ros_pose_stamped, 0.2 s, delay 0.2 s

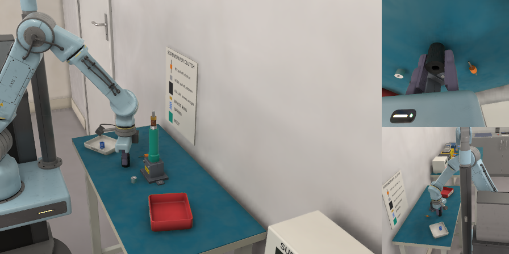R 192 409 27, -1 -1 -100, -89 45 0, 27. Base. Camera 1323 72 669, -81 42 -41, 44 90 3
pose: {position: {x: 0.1918, y: 0.4085, z: 0.0274}, orientation: {x: 0.525, y: -0.851, z: 0.001, w: 0.004}}
gripper: {position: 0.0270}
base: {forward: 0.0000, left: 0.0000, turn_left: 0.000}

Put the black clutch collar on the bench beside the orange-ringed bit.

pose: {position: {x: 0.1917, y: 0.4086, z: 0.0273}, orientation: {x: 0.525, y: -0.851, z: 0.001, w: 0.005}}
gripper: {position: 0.0423}
base: {forward: -0.0002, left: 0.0000, turn_left: 0.000}
